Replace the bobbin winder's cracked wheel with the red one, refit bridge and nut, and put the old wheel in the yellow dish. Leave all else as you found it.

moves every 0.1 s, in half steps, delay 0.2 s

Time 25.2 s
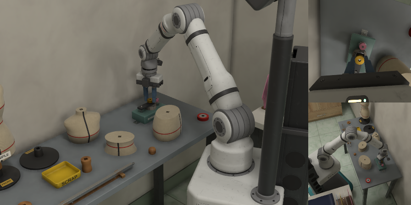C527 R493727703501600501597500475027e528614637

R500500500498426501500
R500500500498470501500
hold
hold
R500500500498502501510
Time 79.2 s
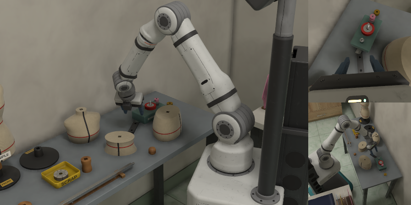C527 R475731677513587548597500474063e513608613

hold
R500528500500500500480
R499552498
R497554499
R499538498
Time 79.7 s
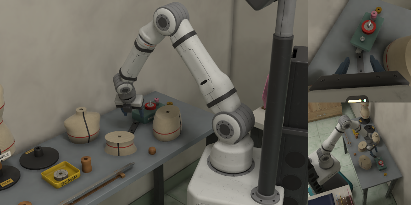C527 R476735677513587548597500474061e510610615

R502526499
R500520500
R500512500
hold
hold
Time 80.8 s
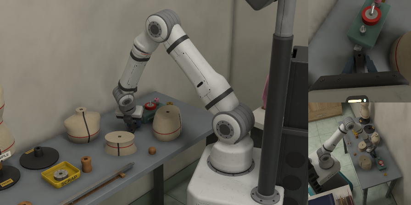C527 R475744677513586549597500474027e506615618

hold
R500494500
R500482500
R503458501500504500500
R503426501500510500500
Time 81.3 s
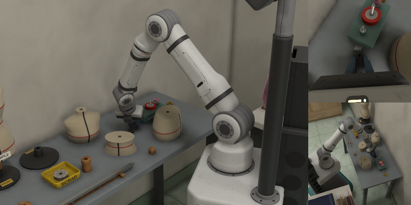C527 R475742677513587548597500474025e507614617

R507408510500518500500
R518408525500524500500
R532426549500528500500
R545452572500530500500
R553478584499534498500
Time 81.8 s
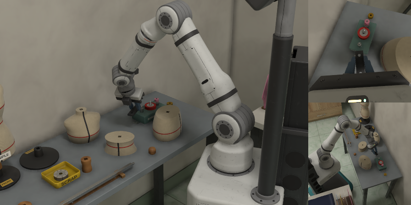C527 R479721682521587545591500458025e517605613

R552496582499536498500
R538506562502532499500
R522512532502528499500
R510518511502520499500
R504526503
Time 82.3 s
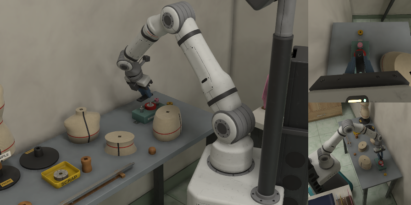C527 R490719700534587537574500432025e518611624

R500524500
hold
hold
hold
hold
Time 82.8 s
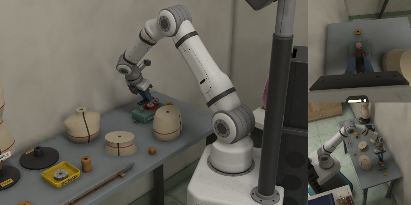C527 R491724700535586536571500430025e516613627

R500500500
R500502500
R500506500
R500508500
R502508499
R502510499
R500510500
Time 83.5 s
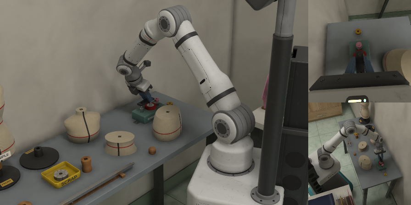C527 R491725700535586536571500430025e516614627

R500510500
R500510500
R500510500
R500508500
R500508500
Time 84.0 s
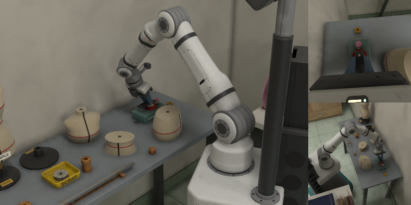C527 R491728700535586536571500430025e515615628

R500508500
hold
hold
R500500500
hold
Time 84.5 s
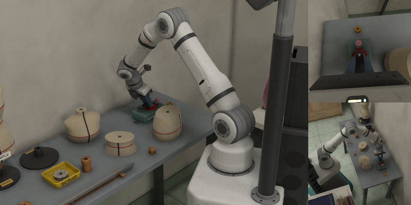C527 R491729700535587536571500430025e515616629

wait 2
R500500500500500500517
hold
R502502499
hold
R500500500
hold
R500490500
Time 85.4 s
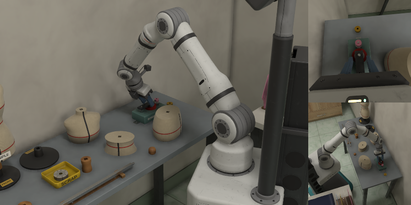C527 R491730700535586536571500430042e515616629

R500464500
R501448502499496503500
R503458505493486508500
R508474512487476510500
R516480521485472511500
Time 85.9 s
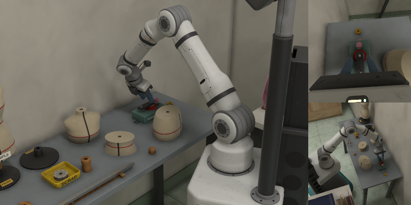C527 R491722700533587536573500432042e519611626

R527482529485470509500
R535488537485468509500
R538494544483468510500
R544500548482468509500
R547506549481468507500
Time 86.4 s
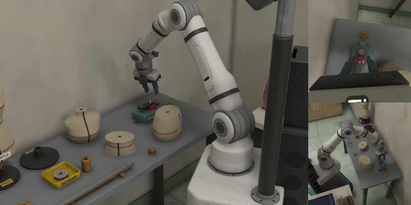C527 R499717709513595528590500457042e530608629

R546512547483468506500
R545518543483468506500
R541526540482468504500
R536532534481468502500
R528538527481468502500
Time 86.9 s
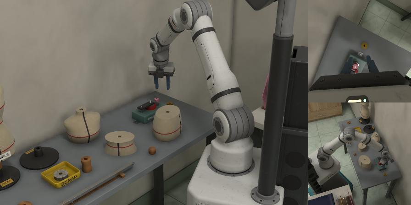C527 R510721721503599516598500482042e537614641

R521540517483472501500
R512536507488478499500
R505524502493486499500
R500510500
hold
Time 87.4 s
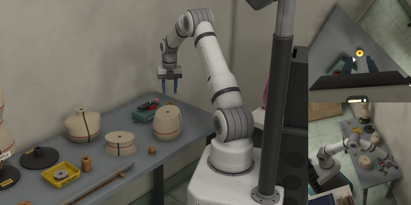C527 R516730726500600501600500507042e539623650

R499500498500500500500
hold
R500510500
R499534498
R499550498
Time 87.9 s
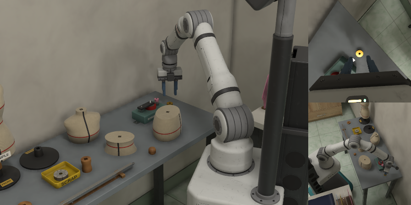C527 R516731726500600500600500509042e539624651

R497546499
R499536498
R500526500
R500518500
hold
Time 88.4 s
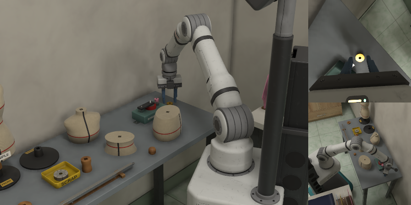C527 R516743725500600500600500509042e537629654

R500500500
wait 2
R500500500500500500460
R501500502500500500460
R501500502500500500460
hold
R502498499500500500468
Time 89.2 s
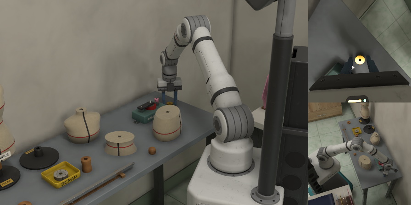C527 R516744726500600500600500509036e537630655

hold
R500494500
R500484500
R497466499500498500500
R496438495500496500500
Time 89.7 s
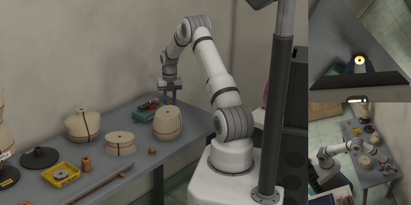C527 R516743726500600500600500509029e538629654

R488418488500494500500
R476410473500492500500
R462418461500490500500
R449434447500490500500
R440452438497488499500
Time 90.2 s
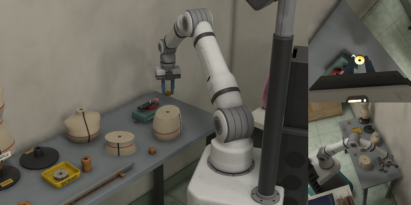C527 R512724722500600501599500514029e537618644

R435476431497488499500
R439500436500488500500
R455520451500488500500
R472534469498488501500
R488536488
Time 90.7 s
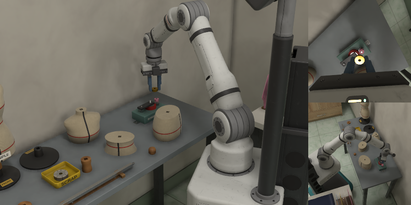C527 R496717705500600501597499525029e531611634

R498528496
R500514500
hold
R500498500
hold
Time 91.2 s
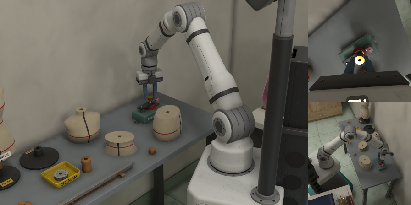C527 R493724702500600500596500529029e529613636

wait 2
R501502502
R501504502
R500506500
R500508500
R500508500
R500508500
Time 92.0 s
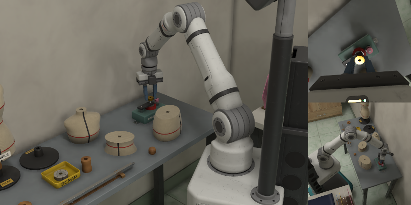C527 R493725702500600500596500529029e529614636

R500508500
R500508500
R500500500
hold
hold
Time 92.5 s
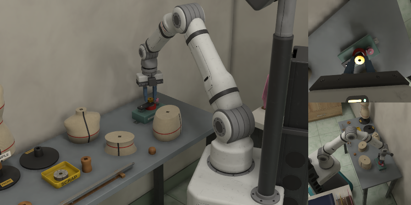C527 R493726703500600500596500529029e529614637

hold
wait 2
R502500499500546500500
R502500499502594499500
R502500499502610499500
R502500499499610498500
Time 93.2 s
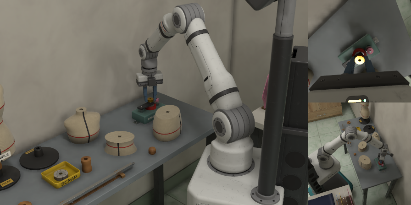C527 R493726703500600500600500505029e529614636

R500500500499610498500
R500500500501610497500
R500500500501610497500
R500500500499610498500
R500500500499610498500
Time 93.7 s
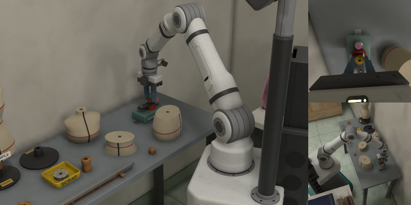C527 R493727702500600501546500411029e529614636

R500500500499612498500
R500500500499612498500
R500500500500610500500
R500500500500610500500
R501500502500612500500
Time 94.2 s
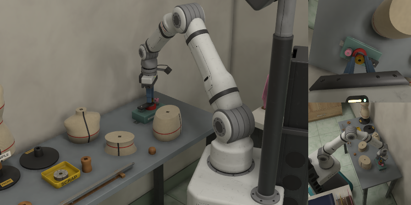C527 R493727702500600500456500410029e529614636

R501500502501612497500
R501500502501610497500
R501502502502610499500
R501502502501610497500
R501502502501610497500
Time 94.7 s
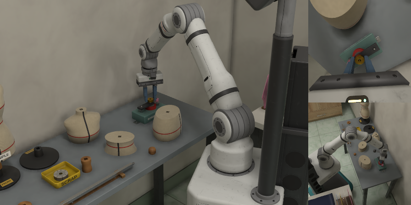C527 R493727702500600500400500493029e529614637

R501502502501612497500
R501502502501612497500
R501502502501610497500
R501502502501610497500
R501502502499610498500
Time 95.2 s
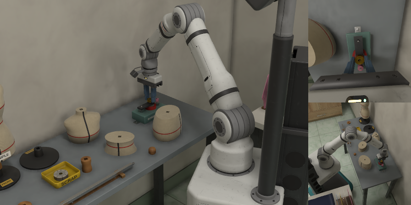C527 R493727702500600500453500588029e529614637

R501502502499610498500
R501502502499610498500
R501502502499612498500
R501502502501604497500
R501502502502564499500
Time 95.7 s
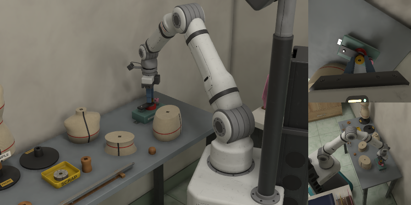C527 R493727702500600500553500585029e529614637

R501502502500522500500
hold
hold
R500500500500500500500
hold
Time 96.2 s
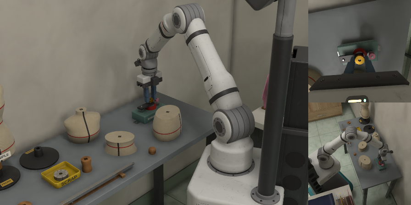C527 R493727702500600500575500566029e529614637

hold
hold
R500500500500500500510
R500500500500500500508
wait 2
R500500500500496500500
R500500500500462500500
R501502502501418502500
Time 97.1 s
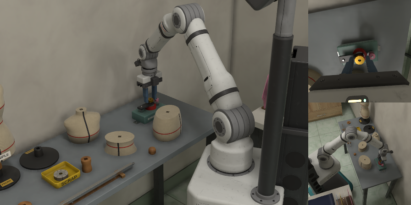C527 R493727703500600500574500567037e529614637

R500502500501396502500
R502500499500390500500
R500498500500388500500
R500498500498390501500
R500498500498390501500
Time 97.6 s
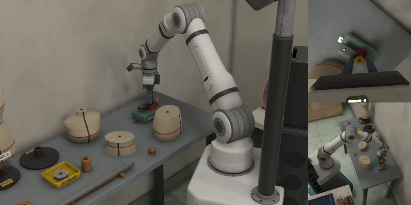C527 R493727703500600500482500598037e529614637

R500500500501390502500
R500500500501390502500
R502500499498390501500
R500500500498388501500
R500500500500388500500
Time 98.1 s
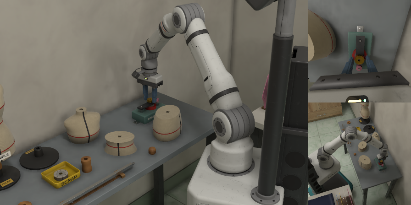C527 R493727703500600500406500534037e529614637

R500498500500390500500
R500498500500390500500
R500500500499390503500
R500500500498390501500
R500500500500390500500
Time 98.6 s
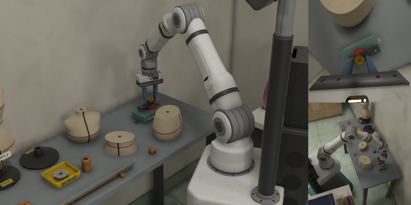C527 R493727703500600500417500444037e529614637

R500500500501388502500
R502498499501388502500
R502498499500390500500
R500500500500390500500
R500500500500390500500
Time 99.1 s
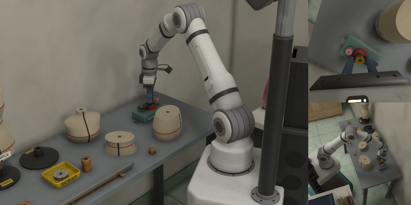C527 R493727703500600500507500400037e529614637

R500498500498390501500
R500498500498392501500
R500500500500426500500
hold
hold
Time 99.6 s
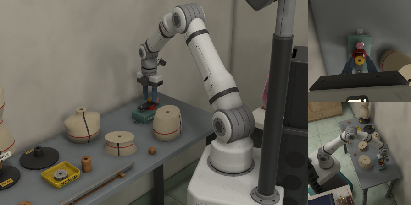C527 R493727703500600500584500446037e529614637

R500500500501500502500
hold
R500500500500500500500
R500500500500500500463
hold
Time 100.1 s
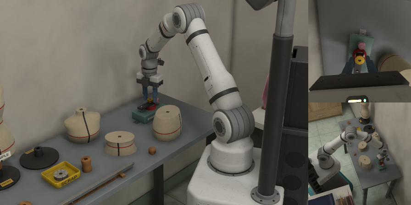C527 R493727703500600500586500448037e529614637

hold
hold
R500500500500504500500
R500500500500538500500
R500500500499580498500
